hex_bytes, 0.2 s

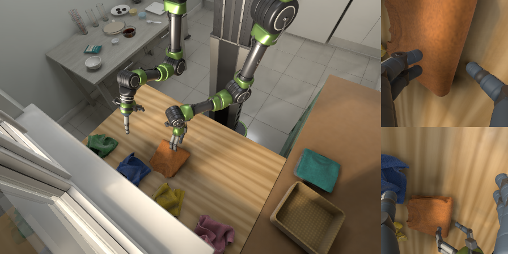R -348 831 573, -4 100 2, 35 0 94, 126, tips 0 -75 146, 12 74 147, -12 74 147. L -139 975 492, -20 90 -40, 40 45 80, 58, tips 0 38 145, 12 -37 146, -12 -37 146. Base. Camera 1833, -6 85 53, 100 7 0

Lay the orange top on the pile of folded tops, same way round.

80080080080080080000080080080080080080080080080083780687A7B582A86F89F800800800800800800800800800800800800
